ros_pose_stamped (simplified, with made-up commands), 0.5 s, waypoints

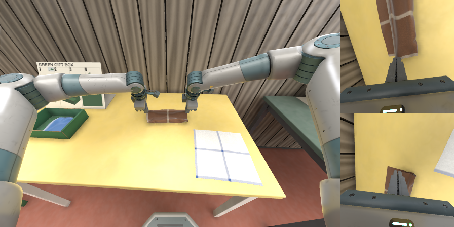R 674 -105 55, 40 0 -92, -92 -1 -40, 2. L 672 145 56, 40 1 -92, -92 -1 -40, 2. Base. Head 0 41. Camera 140 0 505, 75 0 -66, 0 -100 0
right_pose: {position: {x: 0.6737, y: -0.1054, z: 0.0553}, orientation: {x: -0.694, y: 0.690, z: -0.144, w: 0.144}}
right_gripper: {position: 0.0021}
left_pose: {position: {x: 0.6722, y: 0.1454, z: 0.0560}, orientation: {x: -0.696, y: 0.689, z: -0.142, w: 0.147}}
left_gripper: {position: 0.0021}
base: {forward: 0.0000, left: 0.0000, turn_left: 0.000}
head: {pan: -0.002, tilt: 0.722}

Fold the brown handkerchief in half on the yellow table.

right_pose: {position: {x: 0.7029, y: -0.1045, z: 0.0322}, orientation: {x: -0.679, y: 0.674, z: -0.207, w: 0.205}}
right_gripper: {position: 0.0042}
left_pose: {position: {x: 0.7008, y: 0.1462, z: 0.0321}, orientation: {x: -0.681, y: 0.672, z: -0.203, w: 0.207}}
left_gripper: {position: 0.0034}
base: {forward: 0.0000, left: 0.0001, turn_left: 0.000}
head: {pan: -0.005, tilt: 0.722}
